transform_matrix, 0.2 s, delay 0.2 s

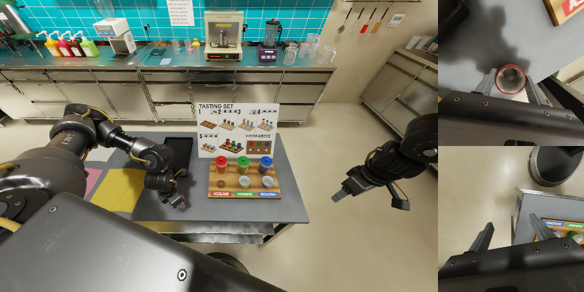R 485 -310 193, 0 0 -100, -63 77 0, 76. L 310 284 41, 9 -6 -99, -49 -87 1, 59. Base. Head 20 49. Camera 124 27 704, 62 23 -75, 34 -94 0
right matrix: -0.773 -0.635 0.001 0.485 -0.635 0.773 0.003 -0.310 -0.003 0.002 -1.000 0.193; gripper: 0.076
left matrix: 0.865 -0.494 0.091 0.310 -0.490 -0.870 -0.062 0.284 0.110 0.009 -0.994 0.041; gripper: 0.059
base: 0.000 0.000 0.000
head: 0.349 0.851

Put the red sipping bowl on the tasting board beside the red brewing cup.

left matrix: 0.865 -0.493 0.091 0.310 -0.489 -0.870 -0.063 0.284 0.110 0.010 -0.994 0.054; gripper: 0.056
